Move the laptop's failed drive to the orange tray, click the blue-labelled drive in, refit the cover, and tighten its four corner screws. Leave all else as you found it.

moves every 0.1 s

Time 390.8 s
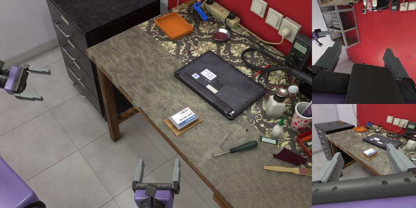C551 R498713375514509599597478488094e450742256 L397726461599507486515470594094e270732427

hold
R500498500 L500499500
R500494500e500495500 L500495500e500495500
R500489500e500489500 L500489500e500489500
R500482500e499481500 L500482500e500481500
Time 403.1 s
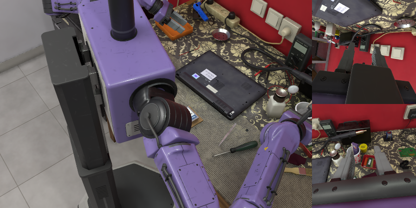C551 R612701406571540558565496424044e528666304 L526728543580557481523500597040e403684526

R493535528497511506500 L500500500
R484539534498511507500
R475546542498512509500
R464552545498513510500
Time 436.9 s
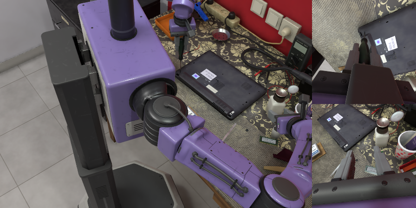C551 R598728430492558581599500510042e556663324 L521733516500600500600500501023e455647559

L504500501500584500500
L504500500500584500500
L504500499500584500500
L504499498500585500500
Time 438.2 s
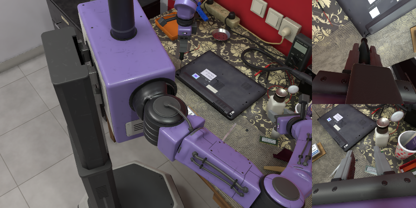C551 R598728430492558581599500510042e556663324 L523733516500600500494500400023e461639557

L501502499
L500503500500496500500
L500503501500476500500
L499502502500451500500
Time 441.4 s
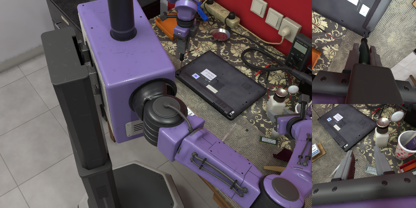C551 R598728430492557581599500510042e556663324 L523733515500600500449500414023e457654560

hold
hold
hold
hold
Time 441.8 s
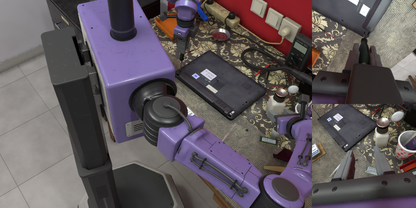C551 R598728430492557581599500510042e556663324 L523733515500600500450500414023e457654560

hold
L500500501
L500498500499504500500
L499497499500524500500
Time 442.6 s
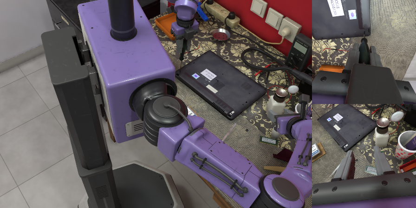C551 R598728430492557581599500510042e556663324 L523733514499600499410499457023e457653560

L496500498500583499500e497499500
L496500499500584499500e496499500
L495499500500584499500e495502499
L495499501500584500500
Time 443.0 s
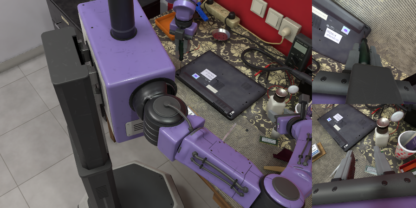C551 R598728430492557581599500510042e556663324 L521733513500600500415500553023e456653560

L496500502500584500500
L497500502500584500500
L497500503500584500500
L498500504500584499500
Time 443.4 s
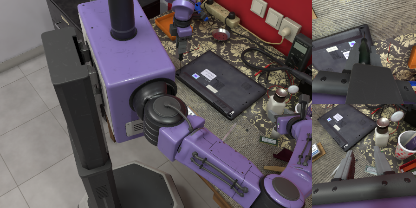C551 R598728430492558581599500510042e556663324 L520733514500600500488500599023e455652560

L499500504500584499500
L499500504500584500500
L500500504500585500500
L502499504500585500500
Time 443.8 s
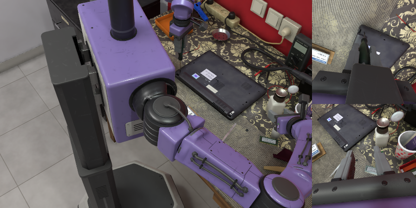C551 R598728430492558581599500510042e556663324 L520733515500600500570500572023e454651559

L503499504499585500500
L504499503500584500500
L503500502500584500500
L504500501500584499500e508491498
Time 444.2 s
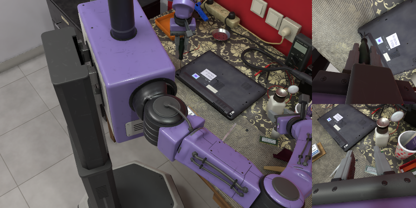C551 R598728430492558581599500510042e556663324 L521733516500600500600500501023e455648559

L504500500500584500500e508490499
L504500499500584500500
L504500499500584500500
L504499498500584500500
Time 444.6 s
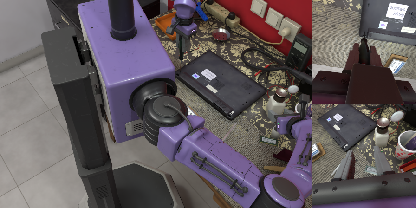C551 R598728430492558581599500510042e556663324 L523733516500600499555500416023e458645559

L503499497500581500500
L502499497500560500500
hold
L500500499500515500500
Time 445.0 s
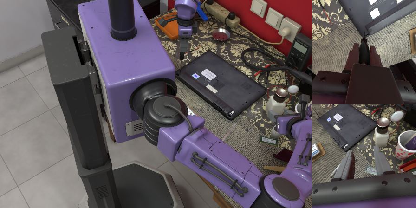C551 R598728430492557581599500510042e556663324 L523732515499600500496500400023e461640558

hold
hold
hold
L500500500
L501501500
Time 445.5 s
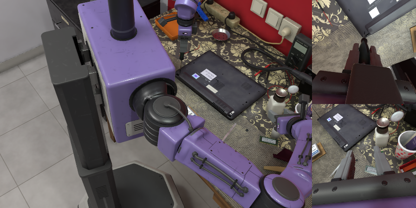C551 R598728430492558581599500510042e556663324 L523733515499600500494500400023e461640558

L501502500
L500504500500496500500
L499503501499476500500
L498502502500451500500
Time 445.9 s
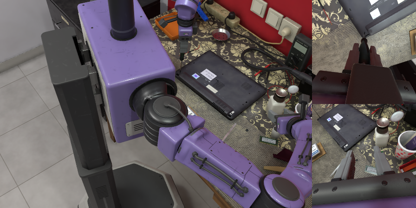C551 R598728430492557581599500510042e556663324 L523733516499600500505500400023e462640558

L497502503500431500500
L497502503500421500500e486519505
L496502503499417500500
L496503502499416500500
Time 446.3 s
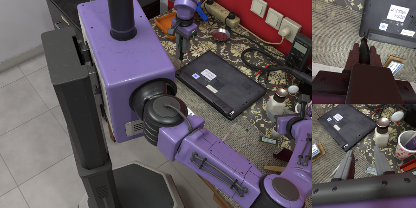C551 R598728430492557581599500510042e556663324 L522733516499600500576500434023e459645559

L495503501499415500500
L495503500499415500500
L496503499500415500500
L496503498500415500500
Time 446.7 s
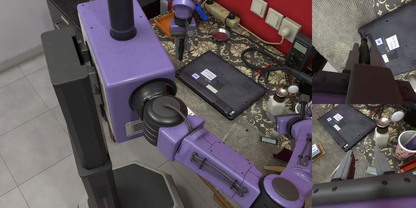C551 R598728430492557581599500510042e556663324 L521733516500600499598500518023e455649559

L497503497500415500500
L498503497500415500500
L499503496500414500500
L500503496500414500500
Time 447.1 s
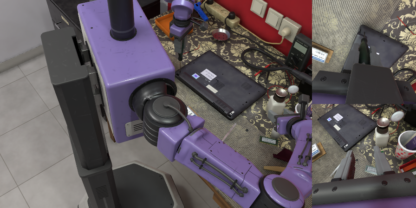C551 R598728430492557581599500510042e556663324 L520733515500600499547501588023e454651560

L501503496500415500500
L502503496500415500500
L503503497500415500500
L503503498500415500500
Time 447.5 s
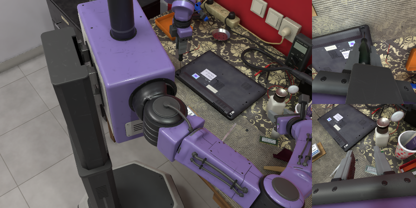C551 R598728430492557581599500510042e556663324 L520733514500600500471500596023e455652560

L504503499500415500500
L504503499500415500500
L505503500500414500500
L505503501500414500500
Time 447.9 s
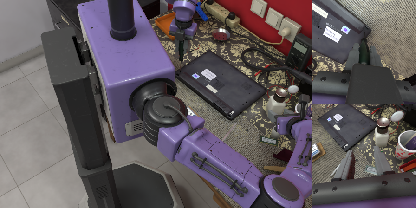C551 R598728430492557581599500510042e556663324 L522733513500600499407500537023e457653560

L505503502500415500500
L504503503500415500500
L503503504500415500500
L502503505500419500500
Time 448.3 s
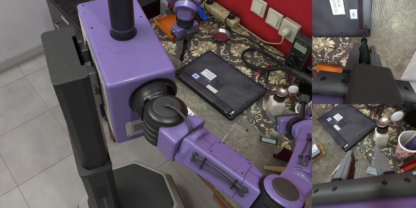C551 R598728430492557581599500510042e556663324 L523733514500600500419500441023e457654560

L502503504500440500500
L501503503500464500500
hold
hold
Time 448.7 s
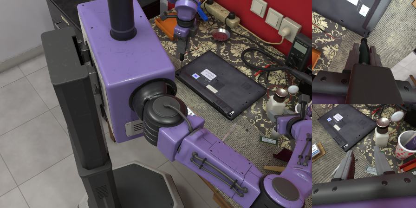C551 R598728430492557581599500510042e556663324 L523733514500600500449499414023e457654560

hold
hold
L500500501
L500498500500504500500
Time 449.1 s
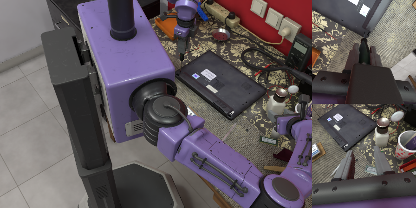C551 R598728430492557581599500510042e556663324 L523733515500600499450499414023e457654560

L499497499500524500500
L499497498500549500500
L498498497500569500500e498500501
L497499497500579499500
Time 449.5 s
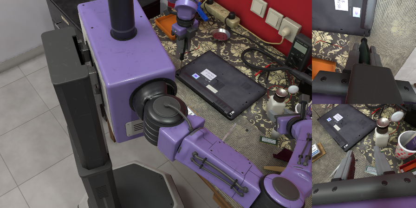C551 R598728430492557581599500510042e556663324 L523732514500600499415499447023e457654560

L496500497500582499500
L496500498500583499500
L495500499500584499500
L495499500500584500500
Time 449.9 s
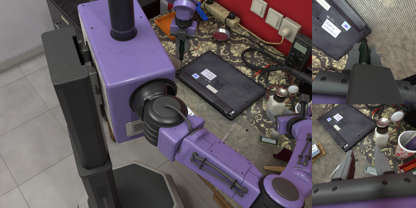C551 R598728430492558581599500510042e556664324 L522733513500600499405500532023e456654560

L496499501500584500500
L496500502500584499500
L497500503500584499500
L497500504500584499500
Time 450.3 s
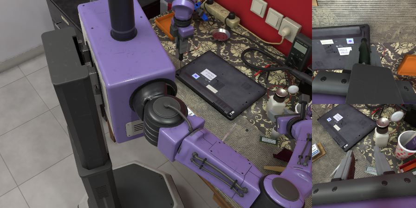C551 R598728430492557581599500510042e556664324 L521732514500600499456501590023e454653560

L498500504500584499500
L499500504500584499500
L500500504500584499500
L501500504500584500500
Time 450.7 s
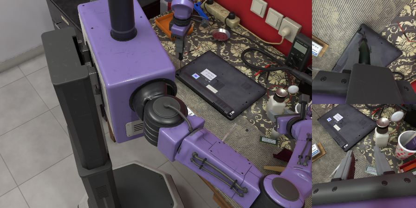C551 R598728430492558581599500510042e556664324 L520733515500600499542501591023e453652560

L502499504500585500500
L503499504500585499500
L504500503500585499500
L504500502500584499500e507493499
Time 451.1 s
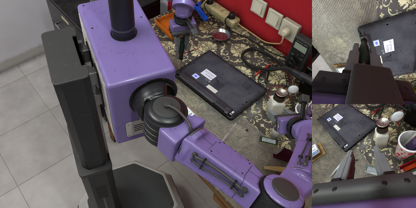C551 R598728430492558581599500510042e556664324 L521732516500600499599500512023e454650559

L504500501500584499500e508491499
L504500500500584500500e508490500
L504500499500584499500
L504499498500584499500
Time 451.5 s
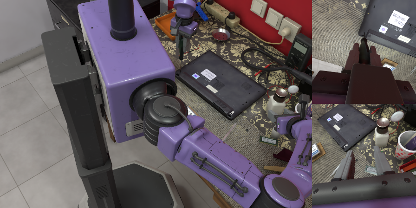C551 R598728430492558581599500510042e556663324 L522733516500600499572499430023e456647559

L504499497500584499500
L503499496501580499500
L502500497501560500500
hold
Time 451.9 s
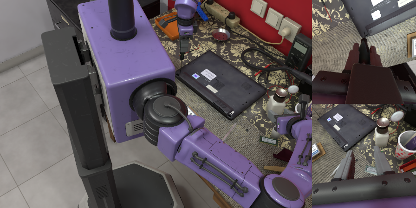C551 R598728430492558581599500510042e556663324 L523732515500600499502500400023e460642558

L500500499500516500500
hold
hold
hold
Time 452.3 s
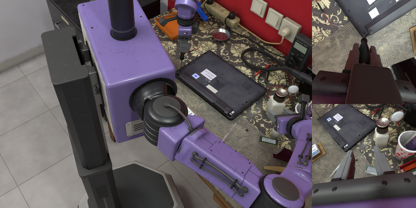C551 R598728430492558581599500510042e556663324 L523732515500600499493499400023e461642558

hold
L500502500
L499503501500496500500
L499504502500475500500
L498503503500451500500
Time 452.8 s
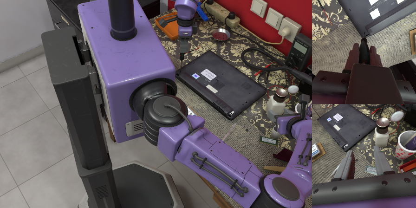C551 R598728430492557581599500510042e556663324 L523733516500600499505499400023e460642558

L497502503500431501500
L497502503500421501500
L496502502500417501500e488518504
L496502502500415500500e487519503
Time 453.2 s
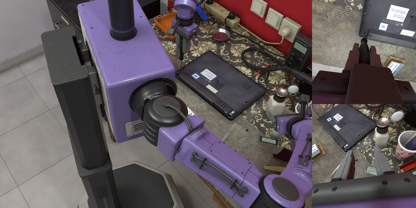C551 R598728430492557581599500510042e556663324 L522733516499600500575500434023e458645559

L495502501500415500500e488518502
L495502500500415500500e489513502
L496502499500415500500
L496502498500415500500
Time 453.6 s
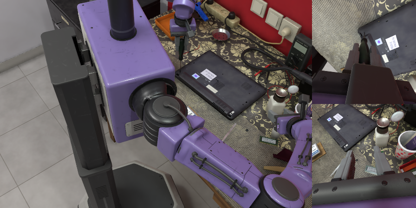C551 R598728430492557581599500510042e556663324 L521733516499600500598501518023e455650559

L497502497500415500500
L498502497500415500500
L499502496500415500500
L500502496500415500500
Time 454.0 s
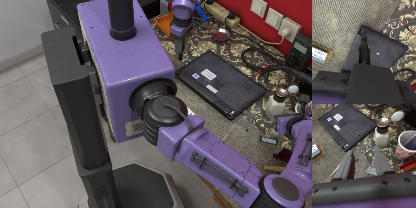C551 R598728430492557581599500510042e556663324 L520733515499600500547501588023e454652560

L500502496500415500500
L501502496500415500500
L502502497500415500500
L503502497500415500500
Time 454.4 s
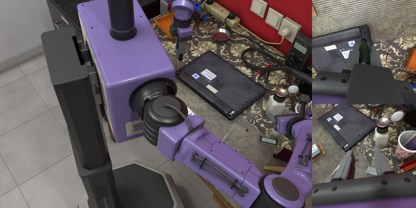C551 R598728430492557581599500510042e556663324 L521733514500600499461501592023e455653560

L504502498500415500500
L504502499501415501500
L505502500500415501500
L505503501501415501500
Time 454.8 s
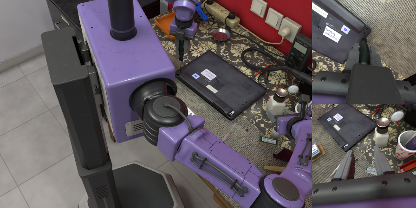C551 R598728430492557581599500510042e556663324 L522733513499600499404500527023e456653560

L504503502501415500500
L504502503501415500500
L503502504500415500500
L502502505500419500500
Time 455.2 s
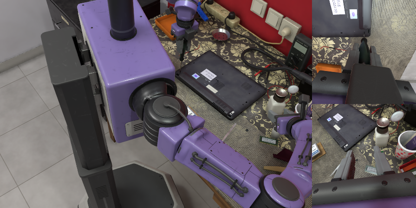C551 R598728430492557581599500510042e556663324 L523733514500600499419499441023e457654560

L502502504500440500500
L501502502500464500500
hold
hold
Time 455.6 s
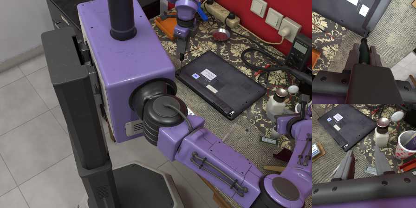C551 R598728430492557581599500510042e556663324 L523733514500600499449499414023e457655560

hold
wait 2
L500500501
L500497501500504500500
L499497500500522500500
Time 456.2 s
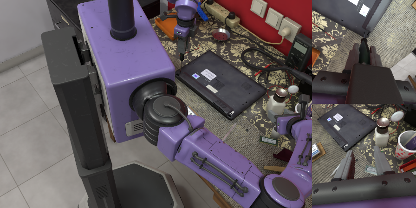C551 R598728430492557581599500510042e556663324 L523733515500600499450499413023e456655560

L499497498500545500500
L498498497500563500500e501500500
L497499496500572499500
L497500497500575499500
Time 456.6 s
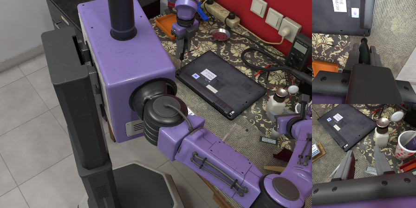C551 R598728430492557581599500510042e556663324 L523732514499600499412499452023e456654560

L496500498500576499500
L496500499500576499500
L496500499500576500500
L496500500500577500500
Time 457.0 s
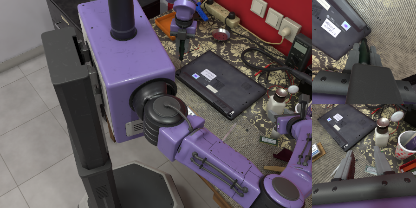C551 R598728430492558581599500510042e556663324 L522732513500600499405500530023e456654560

L496500501500577500500
L496499502500577499500
L497499503500577499500
L497499504500577499500
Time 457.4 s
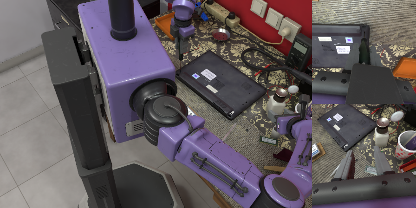C551 R598728430492557581599500510042e556663324 L521732514500600499457500590023e454653560

L498500504500577500500
L499500504500577500500
L500500504500573500500
L500500503500554500500
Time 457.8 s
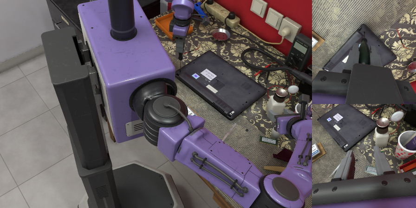C551 R598728430492558581599500510042e556663324 L520732515500600500536501593023e454652560

L500500502500532500500
hold
hold
hold
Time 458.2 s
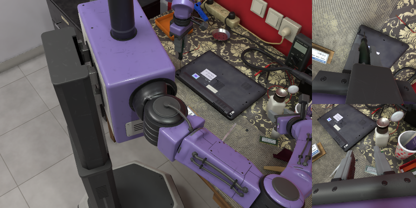C551 R598728430492558581599500510042e556663324 L520732516499600500560501580023e454652560

hold
L500502499
L500504499
hold
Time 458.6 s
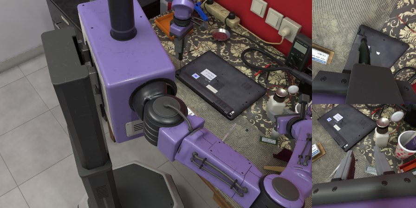C551 R598728430492557581599500510042e556663324 L520733515499600500561501579023e454652560

L500504500500504500500
L501502502500525499500
L501502503499549499500
L502502503499568499500e500500499
